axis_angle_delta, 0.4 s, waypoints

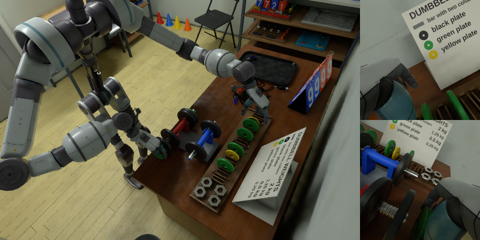R 448 -125 100, 1 14 -99, 100 -3 0, 57, tips 21 6 154, 21 110 155, 9 56 79. L 785 302 134, -1 -14 -99, -100 3 0, 73, tips 21 5 153, 22 -121 154, 9 -55 92. Base. Camera 990 -549 1090, -42 50 -75, 82 56 -9

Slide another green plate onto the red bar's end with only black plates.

right position: 0.5 1.5 0.1; rotation: -0.99 -0.12 0.01 0.5; gripper: 4.1; thumb: 0.1 4.0 -0.5; index: 0.4 -4.1 -0.5; middle: 0.0 -0.1 0.1
left position: -0.6 0.0 -1.5; rotation: -0.02 0.00 1.00 0.4; gripper: 7.2; thumb: 0.0 0.0 0.0; index: 0.1 -0.1 0.0; middle: 0.0 0.0 0.0
base: 0.0 0.0 0.0
